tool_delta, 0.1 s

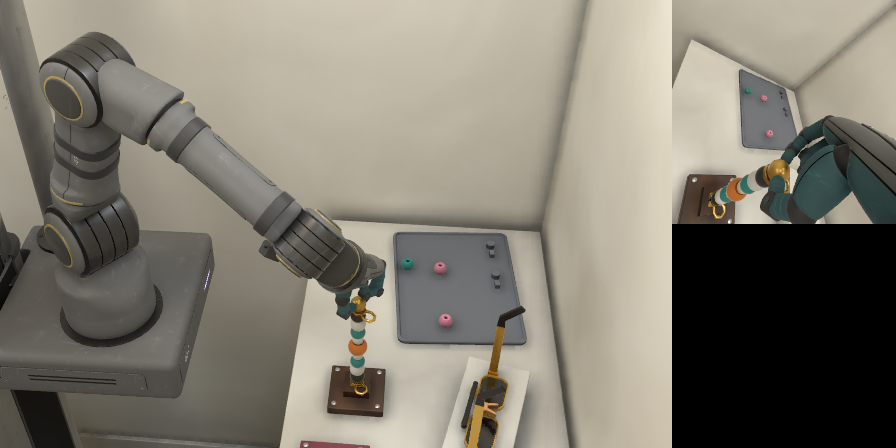R 31 824 803, -1 100 0, 69 1 72, 8, tips 14 25 90, 16 52 92, 6 37 54. Base. Camera 1824, 0 65 76, 100 0 0

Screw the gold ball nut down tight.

R501498501500499574492t501508498i501491496m500501499 B500500500
